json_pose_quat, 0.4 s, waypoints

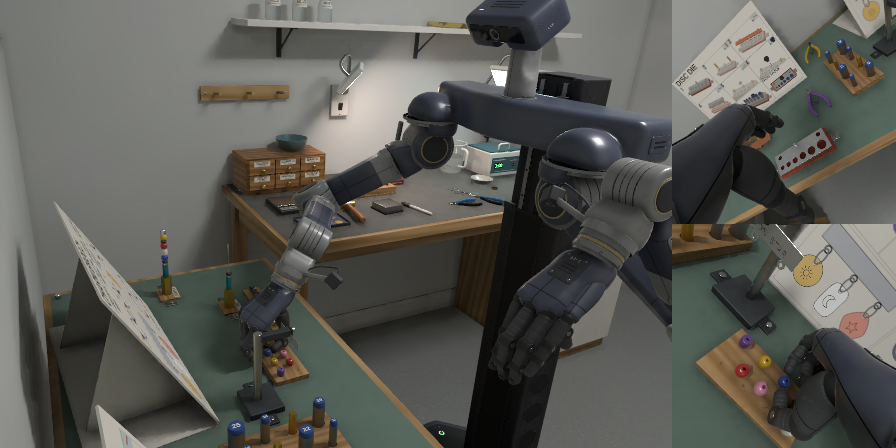R 572 -7 7, 0 0 -100, 97 25 0, 10, tips 17 29 107, 18 65 108, 6 43 74, -10 40 66, -22 39 59. L 383 421 232, 0 0 -100, -100 0 0, 96, tips 15 12 123, 21 -106 124, 4 -106 125, -13 -107 122, -28 -104 102. Base. Camera 897 806 617, -46 -81 -36, -88 48 5
{"right": {"position": [0.572, -0.007, 0.007], "rotation": [0.001, -0.613, -0.790, -0.001], "gripper": 0.010, "thumb": [0.017, 0.029, 0.107], "index": [0.018, 0.065, 0.108], "middle": [0.006, 0.043, 0.074], "ring": [-0.010, 0.040, 0.066], "little": [-0.022, 0.039, 0.059]}, "left": {"position": [0.383, 0.421, 0.232], "rotation": [0.002, 0.707, -0.707, 0.000], "gripper": 0.096, "thumb": [0.015, 0.012, 0.123], "index": [0.021, -0.106, 0.124], "middle": [0.004, -0.106, 0.125], "ring": [-0.013, -0.107, 0.122], "little": [-0.028, -0.104, 0.102]}, "base": [0.000, 0.000, 0.000]}

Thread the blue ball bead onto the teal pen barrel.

{"right": {"gripper": 0.002, "thumb": [0.017, 0.032, 0.107], "index": [0.019, 0.057, 0.108], "ring": [-0.010, 0.040, 0.065]}, "left": {"rotation": [0.001, 0.707, -0.707, 0.000]}}
